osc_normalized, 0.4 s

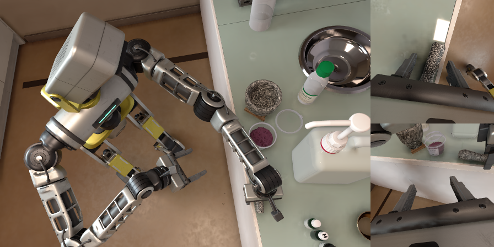R 405 64 109, 29 80 -53, 94 -34 0, 77. L 642 105 17, 12 -12 -99, -72 -69 0, 68. Camera 586 -52 968, -32 22 -92, 77 62 -12

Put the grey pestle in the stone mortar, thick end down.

[0.000, 0.000, 0.000, 0.000, 0.000, 0.000, -0.40, 0.001, 0.001, -0.014, 0.000, 0.000, 0.000, 0.50]
